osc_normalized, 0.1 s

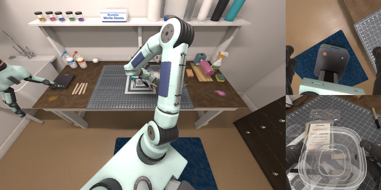R 437 -585 923, -6 -76 -65, -99 14 -7, 105, tips 0 -67 176, 15 63 178, -15 58 178. L 590 113 1119, 0 0 -100, 31 -95 0, 152, tips 0 92 177, 15 -91 178, -15 -91 178. Camera 24 -54 1506, 43 -43 -79, -71 -70 0

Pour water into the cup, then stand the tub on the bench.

[-0.121, -0.085, -0.006, -0.009, 0.008, -0.028, -0.18, 0.000, 0.000, 0.000, 0.000, 0.000, 0.000, 0.000, 0.000, 0.000, 0.000, -0.001, 0.000, 0.000, 0.000, 0.000, -1.00, 0.000, 0.000, 0.000, 0.000, 0.000, 0.000, 0.000, 0.000, 0.000]
